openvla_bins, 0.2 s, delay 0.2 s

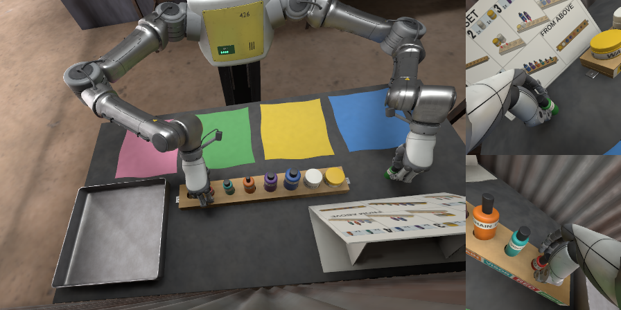R -81 119 755, 13 48 87, 7 87 -49, 39, tips 14 23 134, 26 79 135, 7 78 135, -11 44 71. L 518 50 723, 12 48 87, 14 -87 47, 15, tips 16 -33 134, 26 -68 135, 6 -61 134, -11 -46 60. Base. Camera 759, -12 -49 -86

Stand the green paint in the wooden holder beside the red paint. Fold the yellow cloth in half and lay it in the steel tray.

124 119 113 128 128 128 101 128 127 128 128 129 128 128 130 128 128 128 128 123 119 116 128 128 128 2 128 128 128 128 128 128 128 128 128 128 128 128 128 128 128
